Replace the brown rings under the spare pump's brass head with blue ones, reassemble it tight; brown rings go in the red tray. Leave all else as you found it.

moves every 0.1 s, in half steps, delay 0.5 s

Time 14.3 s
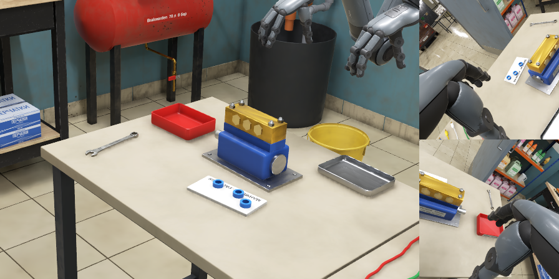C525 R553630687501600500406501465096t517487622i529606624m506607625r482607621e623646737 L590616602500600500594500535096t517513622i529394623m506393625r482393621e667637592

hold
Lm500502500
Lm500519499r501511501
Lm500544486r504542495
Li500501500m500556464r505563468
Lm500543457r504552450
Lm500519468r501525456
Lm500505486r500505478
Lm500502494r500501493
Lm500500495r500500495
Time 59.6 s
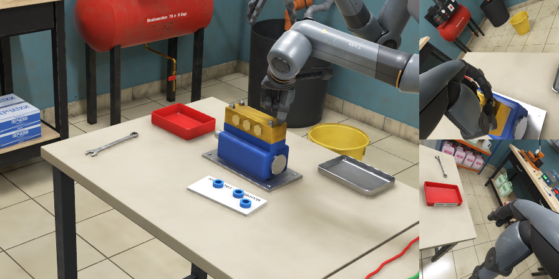C525 R546630732501600500400501501096t517487622i529606623m506607625r482607621e630646753 L544660625500600500520500402000t516467607i525443608m506456572r487460564e629611571

L504500500500398500500t502492496i499508495m500500499
L504500500500398500500t499500500i500501500m500500502r500500501
L504500500501418502500t500501500i500499500m500500502
L503500501501458502500t500502500i500498500
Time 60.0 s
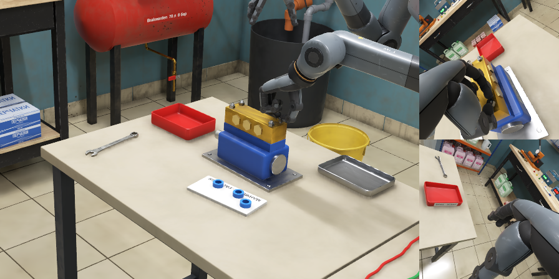C525 R546630732501600500400501501096t517487622i529606623m506607625r482607621e630646753 L544660625500600499576499434000t516466607i525443608m506456569r487460561e644616571

L501502502500510500500t500503500i500497500
L500502500499562498500t500504500i500497500
L499500498500592500500t501503500i501495500m500500503r500500503
L497498499501600502500m500500504r500500504
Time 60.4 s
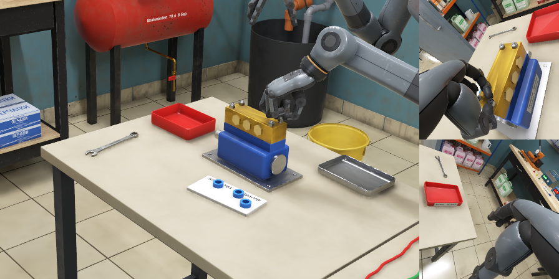C525 R546630732501600500400501501096t517487622i529606623m506607625r482607621e630646753 L545660624501600500600499503000t516466607i525443608m506456567r487460559e647631584

L497498502501602502500m500500504r500500504
L496498505503602501500m500500503r500500503e459426448
L498498504502602499500t500496501i499504501m500500503r500500503
L498498504502602499500e435462485
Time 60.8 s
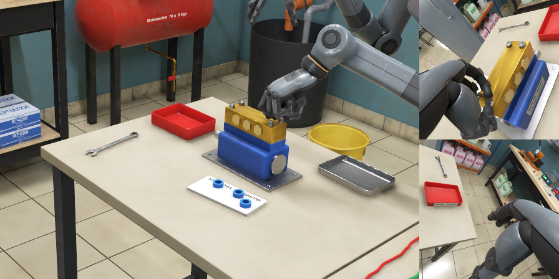C525 R546630732501600500400501501096t517487622i529606623m506607625r482607621e630646753 L545661624501600500599499510004t516469607i525440609m506456568r487460560e647630584

L499496503503602501500i499505500
L500496504503602501500t500497500i499506499
L499496503502580499500t500502499i500501499
L498496504502542499500t501495497i499507496m500500498r500500499
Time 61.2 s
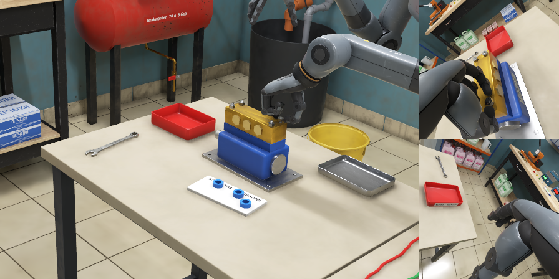C525 R547630732500600500400500501096t517487622i529606623m506607625r482607621e630646753 L545661625500600499580499440008t517471607i525436609m506456573r487460565e644614570

L498498501502490499500t502488493i499512492m500500497r500500497
L501500497499438498500t503483491i499516489
L502502496500408500500t503485493i499514491m500500497r500500497
L502502496500400500500t504483492i499516490m500500497r500500497e576504487
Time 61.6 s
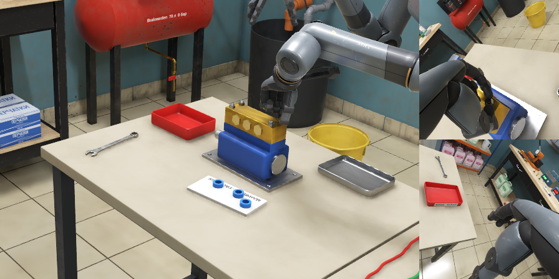C525 R546630732500600500400500501096t517487622i529606623m506607625r482607621e630646753 L545661625500600499517499401002t517467608i525441609m506456575r487460567e629609570

L502502496500400500500m500500497r500500497
L503502498500398500500t504484491i499516489m500500497r500500497e561542517
L503502498500398500500m500500497r500500497
L503502498500400500500
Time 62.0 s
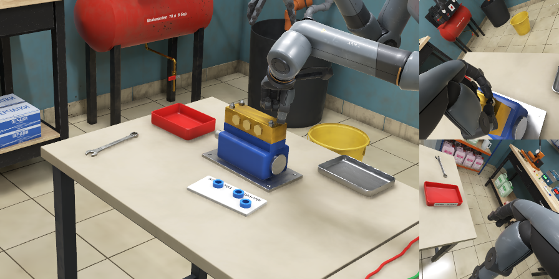C525 R546630732501600500400501501096t517487622i529606623m506607625r482607621e630646753 L544660625500600500512500401002t517467607i525442608m506456573r487460565e629609569

L504502500500400500500t502492496i499509495m500500499
L504500500500398500500t501500500i500501500m500500502r500500502
L504500500500418500500t500501500i500499500m500500502r500500502
L503500501498458501500t500502500i500498500
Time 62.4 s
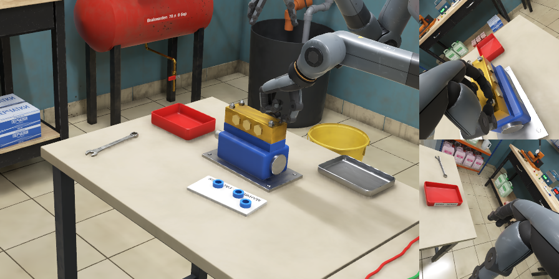C525 R546630732501600500400501501096t517487622i529606623m506607625r482607621e629646753 L545660625500600500582500442001t516467607i525442609m506456569r487460561e643613569

Lt500503500i500497500
L500502500499498498500t500504500i500497500
L500500500i500496500m500500501r500500501
Lt501502500m500500503r500500503
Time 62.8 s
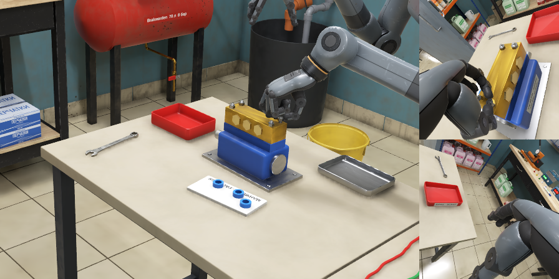C525 R546630732501600500400501501096t517487622i529606623m506607625r482607621e629646753 L545660624500600501600500503001t516467607i525442609m506456567r487460559e647629581

Lm500500504r500500504
Lm500500504r500500504
L500500500500508500500m500500503r500500503
L499500498500542500500m500500502
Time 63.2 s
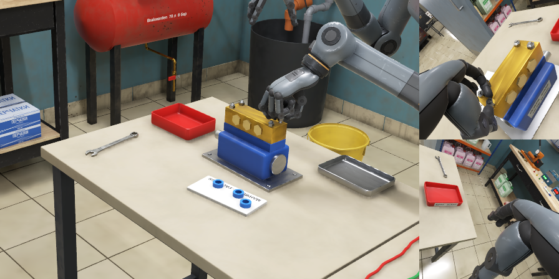C525 R546630732501600500400501501096t517487622i529606623m506607625r482607621e629646753 L546660624500600500595500531005t516470607i525439609m506456569r487460561e645632585

L497500499500580500500r500500501
L498500501501598502500
L498500501503602501500
L498500501502602499500
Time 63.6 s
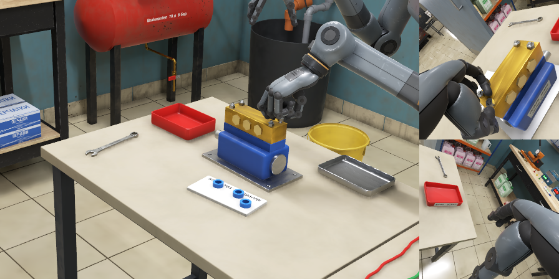C525 R546630732501600500400501501096t517487622i529606623m506607625r482607621e629646753 L546660624500600500595500531008t517471607i525436609m506456573r487460565e645632585

L497498502503602501500t501498501i500503500e453426461
L497498502503600501500t500496501i499505500
L498498504503602501500t500496500e432478499
L499498503502602499500t500497500i499505500
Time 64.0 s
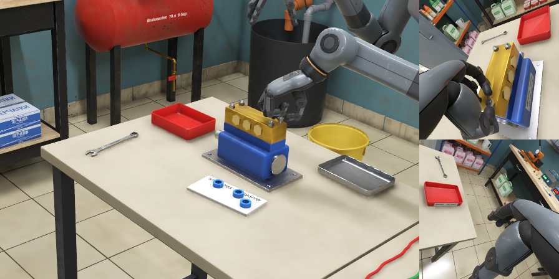C525 R547630732501600500400501501096t517487622i529606623m506607625r482607621e629646753 L545660625500600499598500483008t517471607i525436609m506456574r487460566e647623576

L500496504502596499500t500497500i499505500
L499498503502562499500i500501500
L501500502502518499500t501499499i500504498
L502500499500462500500t501492495i499510494m500500498r500500498
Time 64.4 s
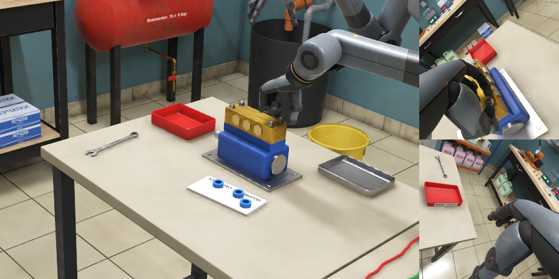C525 R546630732500600500400500501096t517487622i529606623m506607625r482607621e630646753 L545660625500600499560499420006t517470608i525439609m506456574r487460566e638607567

L501500497500418500500t502485492i499515490m500500497r500500497
L501500495500402500500t502487493i499513492e575492481
L502500496500398500500t503486493i499514491m500500497r500500497
L502500496500398500500t504484492i499516489m500500497r500500497e563524504
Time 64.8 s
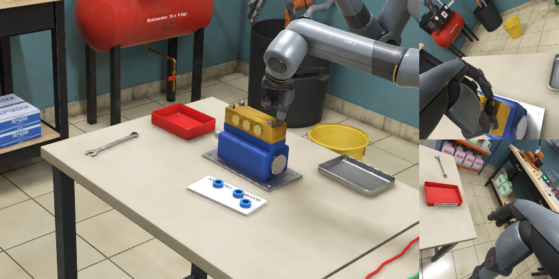C525 R546630732501600500400501501096t517487622i529606623m506607625r482607621e630646753 L544660625500600500501500400001t517467608i525442610m506456574r487460566e624607570

L502500496500400500500t504483491i499517488m500500497
L503500498500400500500t504482490i499519487m500500497r500500497
L503500498498398501500t503486493i499515491e523588558
L503500498498398501500t501495498i500505497m500500501r500500501
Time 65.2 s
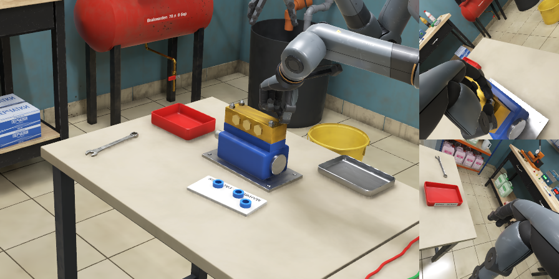C525 R547630732501600500400501501096t517487622i529606623m506607625r482607621e630646753 L544660625500600500546500411000t516466607i525443609m506456572r487460564e634606567

L504500500500404500500t500501500i500499500
L504500500500438500500t500502500
L502500499500482500500t500503500i500498500
L499502498500536500500t500504500i500497500
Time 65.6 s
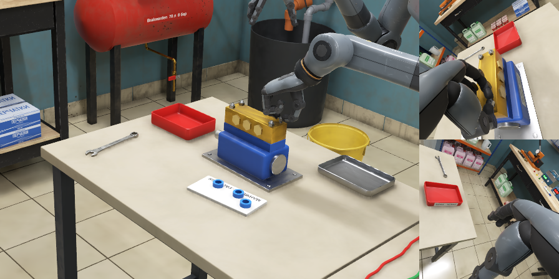C525 R546630732501600500400501501096t517487622i529606623m506607625r482607621e630646753 L545660624501600500594499467000t517466607i525443609m506456568r487460561e645615570

L499502498500580500500t500505500i500493499m500500501r500500501
L498500501500598500500t501503500i501495499m500500503r500500503
L497498502500602500500m500500504r500500504
L497498502501604502500m500500504
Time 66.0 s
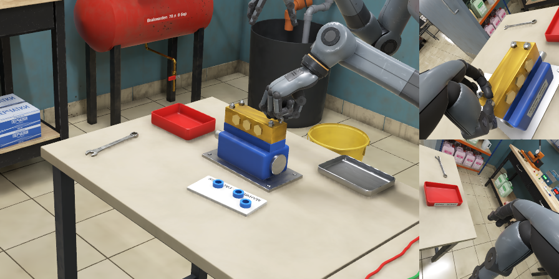C525 R546630732501600500400501501096t517487622i529606623m506607625r482607621e630646753 L546660624500600501596500529001t516467607i525442610m506456569r487460561e645630583

L498498504503602501500t500498500i500503500m500500503r500500503
L497498502503600501500t500495500i500505500
L497498502503602501500r500500501e434484503
L499498503502604499500i500505500
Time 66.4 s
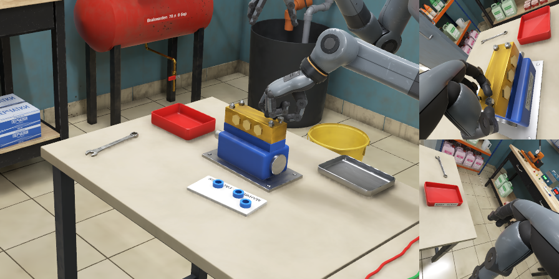C525 R547630732500600500400500501096t517487622i529606623m506607625r482607621e630646753 L545660624501600500599499483009t517471607i525436609m506456570r487460563e647621574

L500496504502596499500i500499500
L500496504503562501500t501500499i500503498
L499498503502518499500t501492496i499509494m500500497r500500497
L503500501499464498500t502487493i499514492
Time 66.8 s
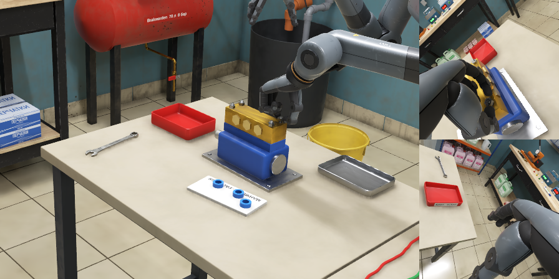C525 R546630732500600500400500501096t517487622i529606623m506607625r482607621e630646753 L545661625500600499560499420006t517470607i525438609m506456575r487460567e637604565

L501500497500420500500t501491496i499509495m500500497r500500497
L502500496500402500500t501492497i499509496m500500497r500500497
L502500496500398500500t502490496i499511495m500500497r500500497
L502502499500398500500t503489495i499513493m500500497r500500497e561520501
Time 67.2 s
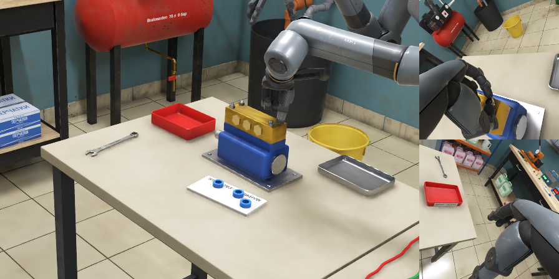C525 R546630732501600500400501501096t517487622i529606623m506607625r482607621e630646753 L544660625500600500501500400003t517467607i525440609m506456575r487460567e624606569

L502502499500400500500t503487494i499514492m500500497r500500497
L502502499498398501500t504485492i499515490m500500497e543584540
L503502498498398501500t503488494i499513492
L503500498498398501500t501496498i500505498m500500501r500500501
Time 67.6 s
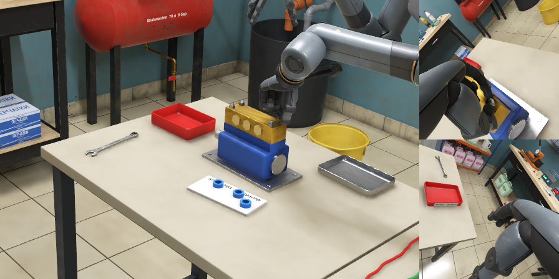C525 R547630732501600500400501501096t517487622i529606623m506607625r482607621e630646753 L545660625500600500547500411001t516467607i525442608m506456571r487460563e634603566

L503500501498406501500t500501500i500499500m500500502
L503500501498438501500t500502500
L502500499500474500500t500503500i500497500
L502502499t500505500i500495500m500500502r500500502
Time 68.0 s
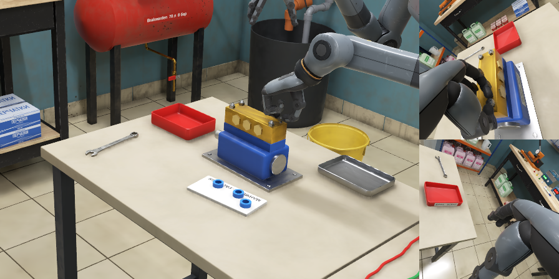C525 R546630732501600500400501501096t517487622i529606623m506607625r482607621e630646753 L545660624501600500594499466001t516467607i525442609m506456567r487460560e644612569

Lt500503500m500500504r500500504
Lm500500505r500500505
Lt501500501m500500504
L500500500500502500500i500499500r500500502
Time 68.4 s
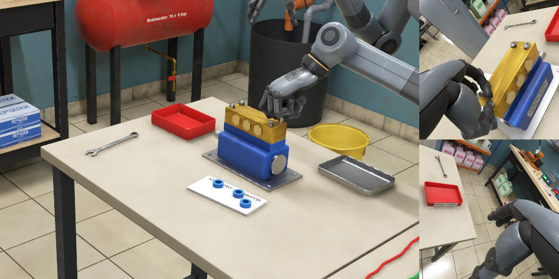C525 R546630732501600500400501501096t517487622i529606623m506607625r482607621e630646753 L545660624500600501596500529002t516467607i525441609m506456568r487460560e644628581

L500504500500514500500r500500501
L500508500498524501500t500498500i500503500m500500501r500500501
L500506500498518501500t500495500i500505500
L500502500500506500500t500496500
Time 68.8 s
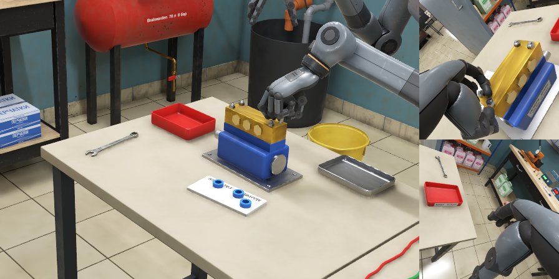C525 R546630732501600500400501501096t517487622i529606623m506607625r482607621e630646753 L546660624500600501595500531008t516471607i525437609m506456572r487460564e644628581

Lt500497500i500505500
Lt500498500i500505500
Lt500501499i500501499
L500500500t501498498i500503498m500500498r500500498
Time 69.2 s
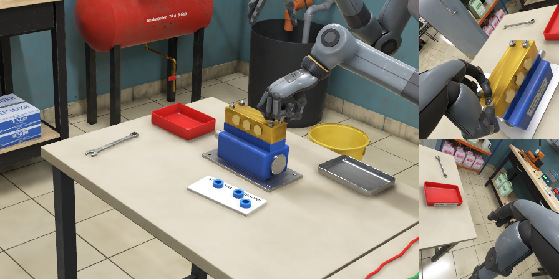C525 R546630732501600500400501501096t517487622i529606623m506607625r482607621e630646753 L546661624500600500598500522008t517471608i525437609m506456574r487460566e645627580

Lt501495497i500505496m500500497r500500497
hold
Lt501493498i500506497m500500497r500500497
Lt501494498m500500497r500500497
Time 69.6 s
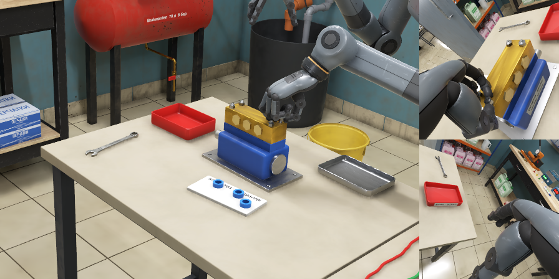C525 R546630732501600500400501501096t517487622i529606623m506607625r482607621e630646753 L545661624500600500598500519002t517467608i525442610m506456575r487460566e645626579

Lm500500497
Lm500500497r500500497
L500498500m500500497
L500496500
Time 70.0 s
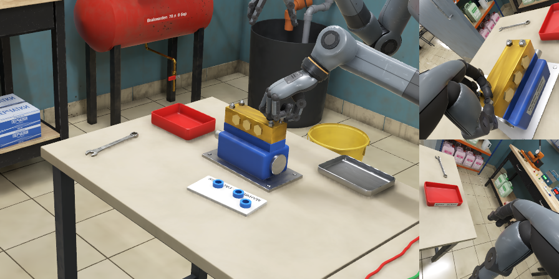C525 R546630732501600500400501501096t517487622i529606623m506607625r482607621e630646753 L545661624500600500598500520001t517467607i525443608m506456572r487460564e645626579

L500494500m500500497r500499498
L500494500
L500494500
Lm500499498r500499498
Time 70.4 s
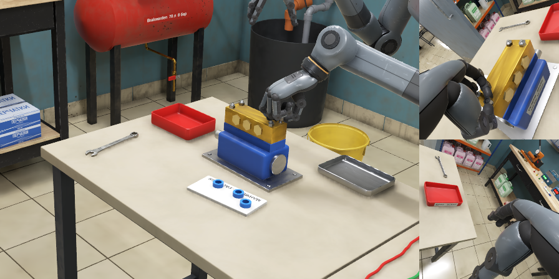C525 R546630732501600500400501501096t517487622i529606623m506607625r482607621e630646753 L545661624500600500598500520000t517466607i525443608m506456569r487460561e645626579

L499494498
L500492500
L500490500
L500490500
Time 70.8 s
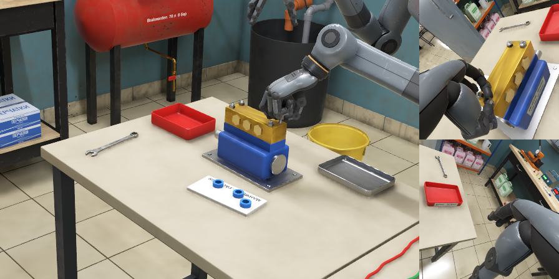C525 R546630732501600500400501501096t517487622i529606623m506607625r482607621e630646753 L545661624500600500598500520000t517466607i525443608m506456566r487459559e645626579

L500488500
L500490500
L500494500
hold
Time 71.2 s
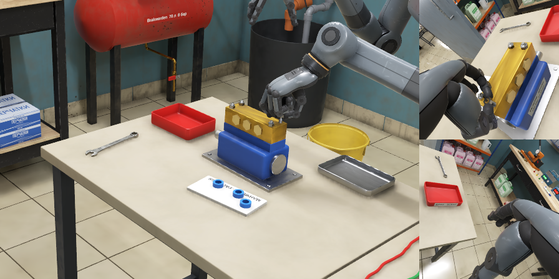C525 R546630732501600500400501501096t517487622i529606623m506607625r482607621e630646753 L545659624500600500598500519001t517466607i525443608m506455563r487458556e644626579

hold
hold
L510486494500510500500
L521478488500522500500
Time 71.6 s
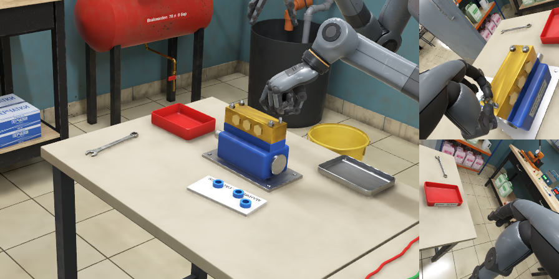C525 R546630732501600500400501501096t517487622i529606623m506607625r482607621e630646753 L545657624500600500598500520001t517466607i525443608m506455563r486458556e644626579

L533488478500540500500
L545510470500552500500
L552534466500558500500
L550556467502558499500
L544578469502554499500
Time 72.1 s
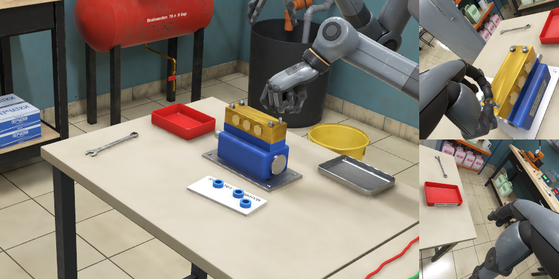C525 R546630732501600500400501501096t517487622i529606623m506607625r482607621e630646753 L546656624500600500599500517001t517466607i525443608m506455563r486458556e645624578

L539592472501548502500
L531602479501538502500
L525602483500528500500
L517588490500518500500
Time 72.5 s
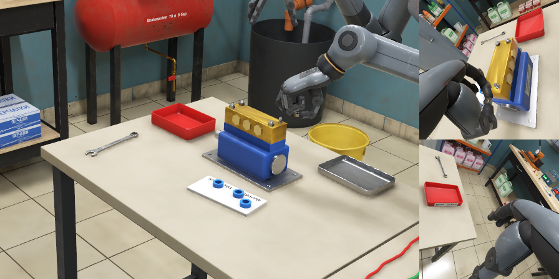C525 R547630732501600500400501501096t517487622i529606623m506607625r482607621e630646753 L555657618500600500598500481001t517466607i525443608m506455563r486458556e658613570

L509570495500510500500
L504550500
L501530502500502500500
hold
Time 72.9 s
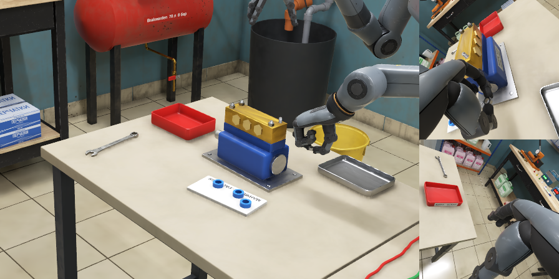C525 R546630732501600500400501501096t517487622i529606623m506607625r482607621e630646753 L563674612500600500587500450001t517466607i525443608m506455563r486458556e663603566

L500502500
L500500500
hold
L500500500
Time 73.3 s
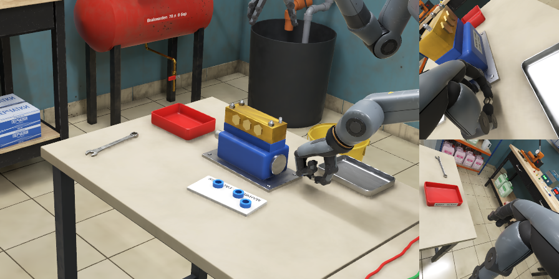C525 R546630732501600500400501501096t517487622i529606623m506607625r482607621e630646753 L566693610500600500580500440001t517466607i525443608m506455563r486458556e660607567

L500504500
L500508500
L500510500
L500510500
L500510500
L500510500
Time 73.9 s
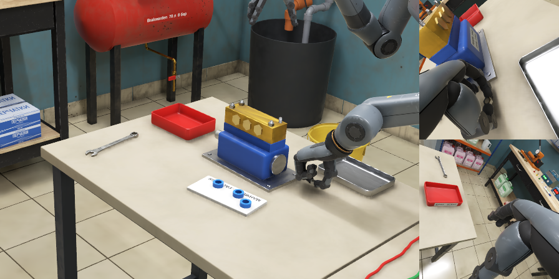C525 R546630732501600500400501501096t517487622i529606623m506607625r482607621e630646753 L566694610500600500580500440001t517466607i525443608m506455563r486458556e660608567

L500510500
L500500500
hold
hold
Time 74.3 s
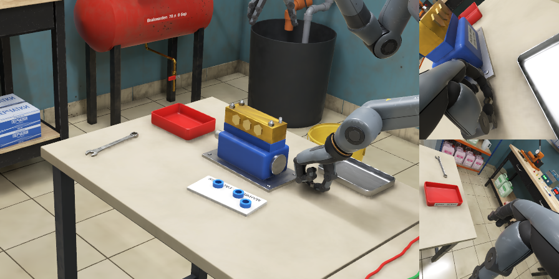C525 R546630732501600500400501501096t517487622i529606623m506607625r482607621e630646753 L566696610500600500580500440001t517466607i525443608m506455563r486458556e660609568

hold
hold
hold
L500500500t502497499i500503499
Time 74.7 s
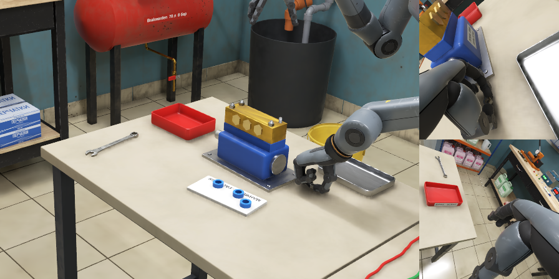C525 R547630732500600500400500501096t517487622i529606623m506607625r482607621e630646753 L566697610500600500580500440001t517466606i525443608m506455563r486458556e659609568

Lt500500499i500501500
Lt500501500i500499500
Lt500501500i500498500
L500500500t500502500i500497500
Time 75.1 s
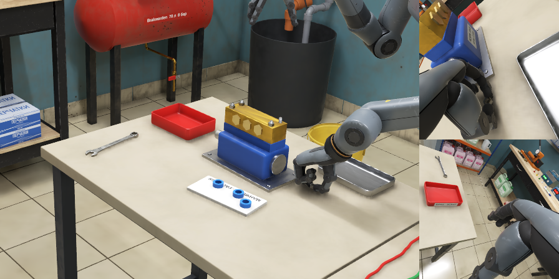C525 R547630732501600500400501501096t517487622i529606623m506607625r482607621e630646753 L566697610500600500580500440001t517466607i525443608m506455563r486458556e659609568

Lt500503500i500497500
Lt500505500i500495500
Lt500502500
hold
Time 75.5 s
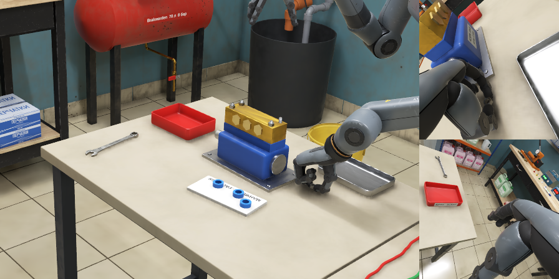C525 R546630732501600500400501501096t517487622i529606623m506607625r482607621e630646753 L566697610500600500580500440002t516468607i525443608m506455563r486458556e659609568

Li500499500
Li500501500
hold
hold
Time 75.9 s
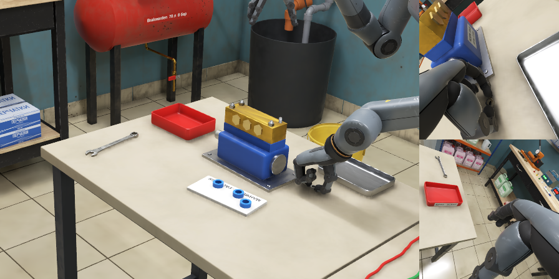C525 R546630732501600500400501501096t517487622i529606623m506607625r482607621e630646753 L566697610500600500580500440007t516471607i525439608m506455563r486458556e659609568

L500472500
L497442502500502500500
L489414504500510500500i500498500m500501505r500501504
L479398508500520500500t500500501i500498501m500502507r500502506
L468390512500530500500m500501509r500502508e449412470
L459394513499538498500t501501501e442432481
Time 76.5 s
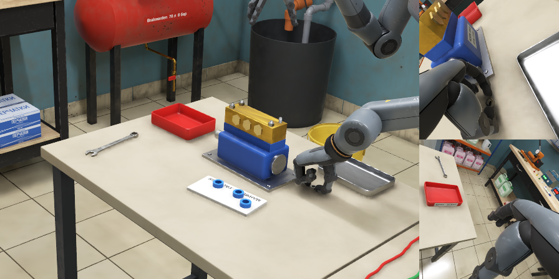C525 R546630732501600500400501501096t517487622i529606623m506607625r482607621e630646753 L566696610500600500580500440009t517471607i525438608m506455563r486458556e659609568

L448406518499548498500m500499504r500500504e435472493
L436420522500558500500m500499502
L428444525502562499500m500500502r500500502
L428466525502562499500m500500501r500500501
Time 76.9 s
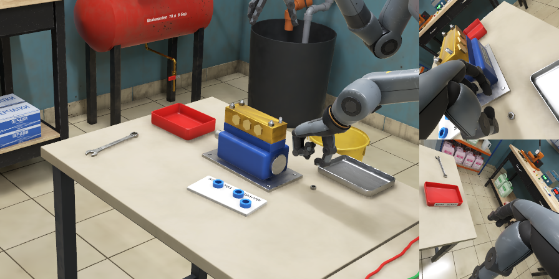C525 R547630732500600500400500501096t517487622i529606623m506607625r482607621e630646753 L563680611500600500575500434009t517471607i525436608m506457567r487459560e656596563

L441486522502554499500
L455500518500542500500
L477512512500524500500
L493518504
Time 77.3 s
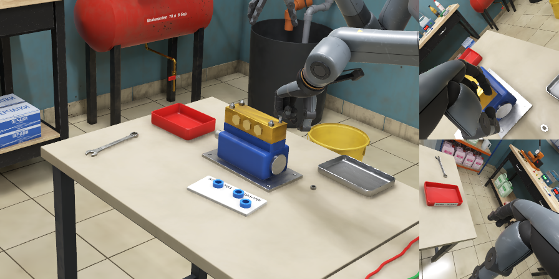C525 R547630732500600500400500501096t517487622i529606623m506607625r482607621e630646753 L551658615499600499543499410010t517472608i526436609m506456574r487460566e642589561

L499514498
hold
hold
hold
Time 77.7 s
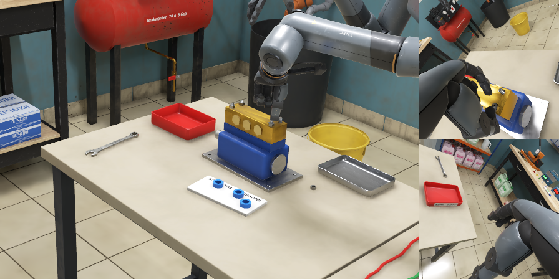C525 R546630732501600500400501501096t517487622i529606623m506607625r482607621e630646753 L539656620500600500508500400010t517472608i526436609m506456575r487460566e623600568

L500506500
L500514500501502502500t500499500
L500516500
L499512498t500497500i500503500
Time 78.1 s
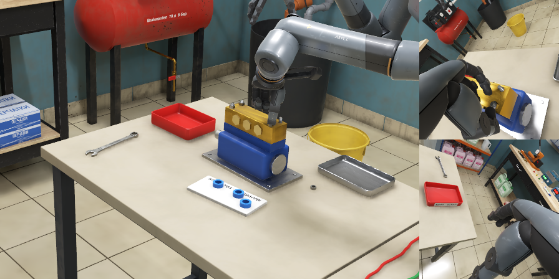C525 R547630732500600500400500501096t517487622i529606623m506607625r482607621e630646753 L539658620500600500507500400010t517472608i526436609m506456575r487460567e620602569

L500506500498498501500t500495500i500505500
L500502500498496501500t500496500
L500500500500498500500i500505500
Lt500503500i500505500
